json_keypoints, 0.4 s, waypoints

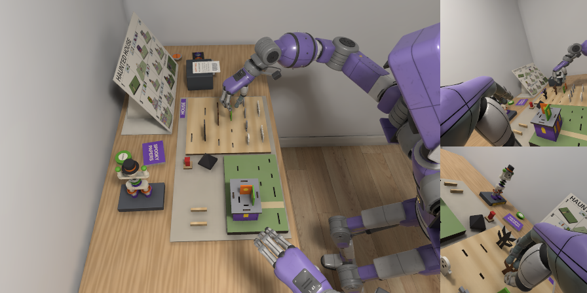R 614 -315 117, 8 3 -100, 91 41 9, 13, tips 14 33 124, 23 61 126, 7 61 125, -10 40 66. L 498 248 231, 12 -57 -82, -70 53 -47, 96, tips 15 12 123, 21 -106 124, 4 -106 125, -13 -107 122. Base. Camera 629 485 887, 2 -62 -78, -100 -4 0
{"right": {"points": [604.4, -319.1, 237.1, 598.9, -321.9, 116.1, 628.8, -308.3, 118.9], "thumb": [14.5, 33.0, 124.4], "index": [23.5, 60.9, 125.5], "middle": [6.6, 61.0, 125.5], "ring": [-9.8, 40.2, 65.9]}, "left": {"points": [483.3, 315.9, 328.5, 457.1, 278.9, 203.1, 538.6, 217.3, 258.0], "thumb": [15.1, 12.0, 123.1], "index": [21.1, -105.7, 124.2], "middle": [4.0, -106.2, 125.3], "ring": [-12.5, -106.9, 121.6]}, "base": [0.0, 0.0, 0.000]}

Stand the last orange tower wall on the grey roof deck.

{"right": {"points": [615.3, -416.5, 207.6, 609.4, -417.3, 86.7, 641.6, -413.8, 89.4], "thumb": [14.6, 33.7, 124.5], "middle": [6.6, 61.1, 125.4], "ring": [-9.8, 39.9, 65.2]}, "left": {"points": [483.3, 315.9, 328.2, 457.1, 279.0, 202.9, 538.6, 217.3, 257.6]}, "base": [0.3, -0.1, 0.000]}
